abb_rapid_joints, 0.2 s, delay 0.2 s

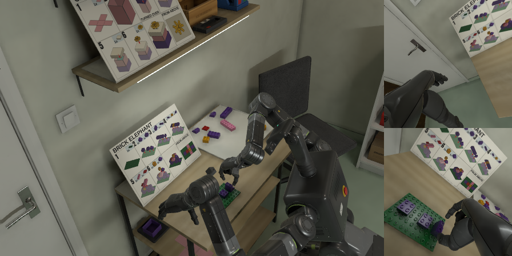R joints 146 9 -90 114 89 -99 116, 458 34 848, 0 0 -100, 97 -24 0, 25, tips 19 19 125, 18 74 126, 6 44 65, -10 42 57, -22 41 52. L joints 147 69 -69 93 90 -108 24, 500 412 1016, 0 0 -100, -100 0 0, 96, tips 15 12 123, 21 -106 124, 4 -106 125, -13 -107 122, -28 -104 102. Torso joints 55. Base. Camera 77 1090 2001, 36 -71 -61, -91 -41 -7
T_ROB_R: MoveAbsJ [146.3,9.3,-89.8,113.7,88.6,-98.9,115.5], vmax, fine, tool0;
T_ROB_R: g_MoveTo 24.7;
T_ROB_R: Set_thumb [19.3,19.2,124.5];
T_ROB_R: Set_index [18.5,73.7,125.7];
T_ROB_R: Set_middle [6.5,44.1,65.3];
T_ROB_R: Set_ring [-10.4,41.9,56.9];
T_ROB_R: Set_little [-22.3,41.1,52.1];
T_ROB_L: MoveAbsJ [147.2,69.2,-69.4,93.3,89.7,-107.6,23.8], vmax, fine, tool0;
T_ROB_L: g_MoveTo 96.0;
T_ROB_L: Set_thumb [15.0,12.0,123.1];
T_ROB_L: Set_index [21.1,-105.7,124.2];
T_ROB_L: Set_middle [4.0,-106.2,125.3];
T_ROB_L: Set_ring [-12.6,-106.9,121.5];
T_ROB_L: Set_little [-28.1,-104.4,102.2];
Set_torso [55.3];
Set_base [0.0,0.0,0.0];

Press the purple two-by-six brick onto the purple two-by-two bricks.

T_ROB_R: MoveAbsJ [146.3,26.3,-90.0,118.4,86.7,-98.1,102.6], vmax, fine, tool0;
T_ROB_R: g_MoveTo 28.5;
T_ROB_R: Set_thumb [16.0,16.4,124.5];
T_ROB_R: Set_index [15.5,76.7,125.7];
T_ROB_R: Set_middle [6.5,43.8,73.9];
T_ROB_R: Set_ring [-9.4,38.8,63.6];
T_ROB_R: Set_little [-22.1,40.2,57.8];
T_ROB_L: MoveAbsJ [147.3,69.1,-69.4,93.2,89.7,-107.6,23.8], vmax, fine, tool0;
Set_base [-0.2,0.1,0.0];
